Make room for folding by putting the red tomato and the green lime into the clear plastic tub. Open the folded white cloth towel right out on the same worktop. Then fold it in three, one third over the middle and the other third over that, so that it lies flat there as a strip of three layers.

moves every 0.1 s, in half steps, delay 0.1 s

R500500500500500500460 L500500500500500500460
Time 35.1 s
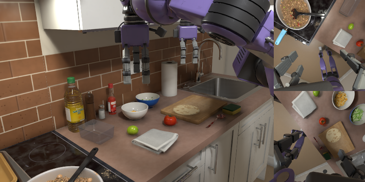C518 R558555537500600500501500600128e623522583 L499547437500600500501500600128e545501368

R498506499500500500460 L503510499500504500460
R497516497500502500460 L506524496500510500460
R494528494500504500500 L510544491500520500500
R492538491500504500500e497510503 L515562486500528500460
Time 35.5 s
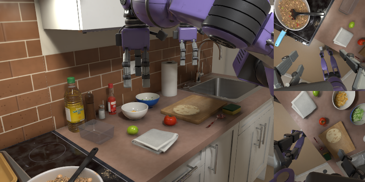C518 R557557537500600500502500600123e623522583 L500551436500600500507500600121e545502367

R491550490499504502463e497514503 L519572483500532500460
R487558489499506502500 L520576484500534500460
R487562487500508500500 L522578484500534500460
R488564485500508500500 L520578484501534498460e500530475
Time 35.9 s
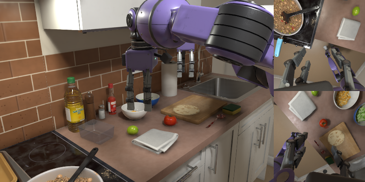C518 R555567535499600500506500600088e622524583 L503565433499600500528500596083e545509360

R487562487499506502500 L520578484501536498462
R487562489499506502500 L520578484500536500500
R489558488499506502500e487510502 L520576484500534500500
R491550489499506502500 L520574486500532500500
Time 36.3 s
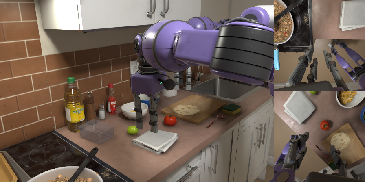C518 R552583532499600500512500599080e619524583 L509585429500600500556500583030e545517354

R490538492499504502500 L515562486500528500500
R495530496 L512546489500520500500
R497516497500502500500 L506526494500512500500
L504510499
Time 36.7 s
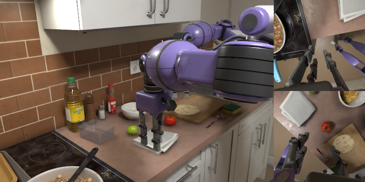C518 R550591530499600500514500599080e617525583 L512597427500600500571500571030e545524350

R500500500
hold
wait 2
R499500502
R499500504499502502500
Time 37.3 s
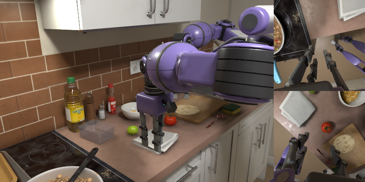C518 R550592530499600500515500599080e616525583 L512598427500600500571500570030e545525350

R497502508499504502500
R495502509499504502500
R494500513499504502500
R493502514499506502500e505512504
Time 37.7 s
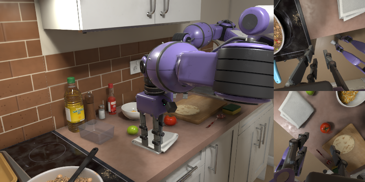C518 R549592532497600500517501598080e617525583 L512598427500600500571500570030e545524350

R493502514499508502500e506518506
R490502516499508502500e505512504
R489506519499508502500e505514504
R487506521499510504500e507518504
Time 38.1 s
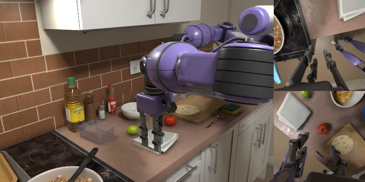C518 R547593535496600499523502597080e619528584 L512598427500600500571500570030e545525350

R487506521497510503500e508522507
R487508519497510503500e504522506
R483510518497510503500e502522505
R483514518495510502500e501528504
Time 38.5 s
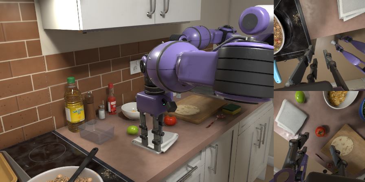C518 R544594540494600497531504595080e620532585 L512598427500600500571500570030e545524350

R481514517495510502500e500532506
R480516514495510502500e496530505
R480520510496508501500e492534506
R478522507496508501500e486538504
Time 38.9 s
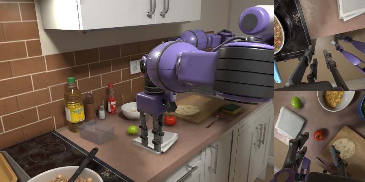C518 R540598543492600494538509592080e620538586 L512598427500600500571500570030e545524350

R473522504493508502500e484540503
R473524499494506500500e480542504
R472524495494504500500e475538500 Le499500502
R469526491494504500500e473536499 Le500502500
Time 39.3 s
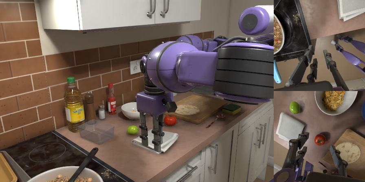C518 R534603543492599490542513590080e616547587 L512598427500600500571500570030e545524350

R467526486494504500500e466536495
R464524481e462532493
R465524478496500499500e458530492
R467526474496498499500e456526491
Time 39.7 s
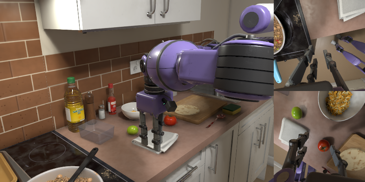C518 R527609540493599486544516588080e608554586 L512598427500600500571500570030e545523350

R462518470498498499500e453520488
R462516468500498500500e453514488
R464514469500496500500e452510486 Le502494501
R467516467501494498500e451510483
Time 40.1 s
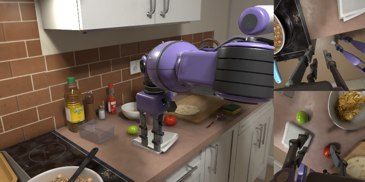C518 R519613533494599485543516589080e597559583 L512598427500600500571500570030e545524350

R462506468502494501500e453498484
R467510467504494499500e451500481
R469506468504494499500e450500479
R468500470506494500500e456492481
